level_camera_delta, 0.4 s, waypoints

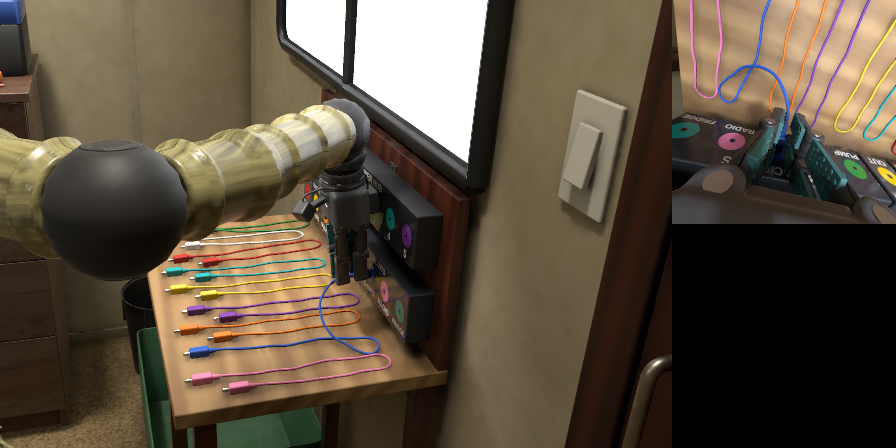R 43 521 1003, 11 99 7, -30 -3 95, 12. Camera 1366, 2 41 91, 100 -4 0

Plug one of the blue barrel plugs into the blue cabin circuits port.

R500501500498500501514
